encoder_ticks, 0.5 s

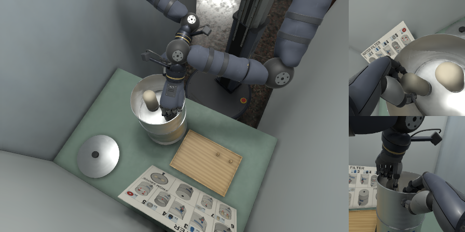R joints 57 20 -115 108 -32 -77 141, 456 69 302, 46 55 -70, 87 -12 49, 0, tips 15 40 124, 23 54 125, 5 52 126, -10 43 56, -22 42 51. L joints 33 20 -50 99 2 -99 78, 543 136 289, 0 0 -100, -84 -54 0, 28, tips 15 -16 124, 15 -75 125, 7 -44 72, -10 -40 64, -21 -39 58. Torso joints 940. Base. Camera 690 396 995, -18 -30 -94, -75 66 -6
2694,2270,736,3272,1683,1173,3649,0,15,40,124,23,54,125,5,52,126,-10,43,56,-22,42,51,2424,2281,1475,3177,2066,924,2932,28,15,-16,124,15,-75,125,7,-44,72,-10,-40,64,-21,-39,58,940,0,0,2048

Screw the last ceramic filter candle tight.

2693,2272,735,3274,1680,1169,3648,0,17,59,116,21,44,121,5,41,120,-10,43,56,-21,41,52,2486,2494,1413,3205,2472,1364,2347,12,16,-38,120,18,-52,120,7,-44,66,-10,-40,59,-20,-41,54,940,0,0,2048
